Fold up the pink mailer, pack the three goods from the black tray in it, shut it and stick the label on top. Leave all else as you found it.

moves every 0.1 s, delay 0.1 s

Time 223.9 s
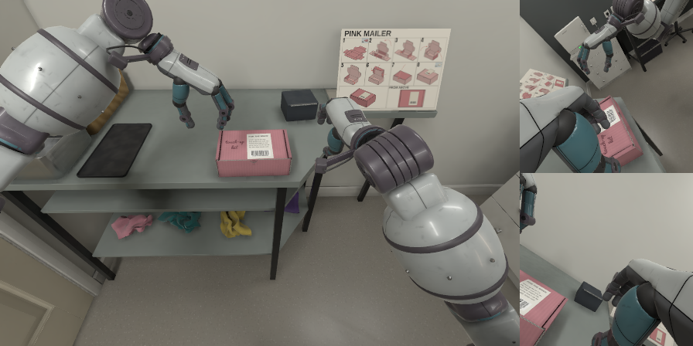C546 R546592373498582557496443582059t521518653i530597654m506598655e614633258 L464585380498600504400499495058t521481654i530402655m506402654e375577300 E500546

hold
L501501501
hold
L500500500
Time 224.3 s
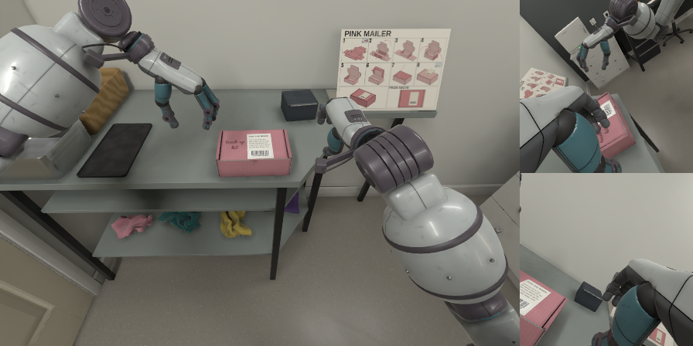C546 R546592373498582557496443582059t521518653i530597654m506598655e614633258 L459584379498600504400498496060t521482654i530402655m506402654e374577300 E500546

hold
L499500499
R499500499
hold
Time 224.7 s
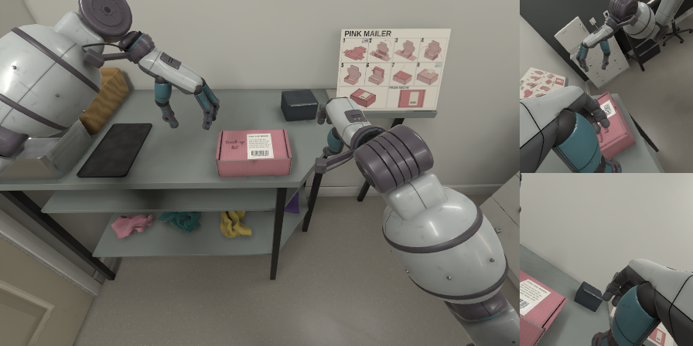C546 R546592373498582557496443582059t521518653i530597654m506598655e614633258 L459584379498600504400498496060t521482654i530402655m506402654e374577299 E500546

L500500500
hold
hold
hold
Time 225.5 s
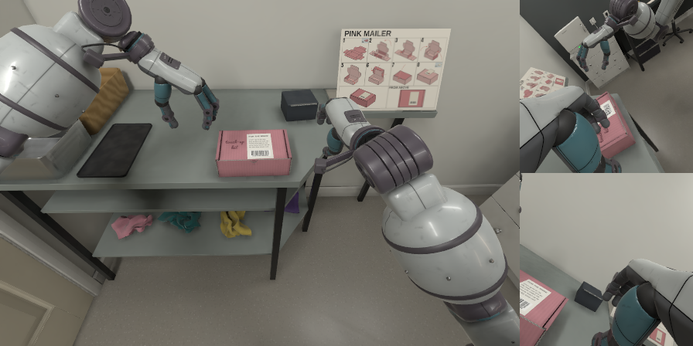C546 R545592372498582557496443582059t521518653i530597654m506598655e614634258 L459584379498600504400498496060t521482654i530402655m506402654e374577299 E500546

hold
hold
hold
hold
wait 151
done
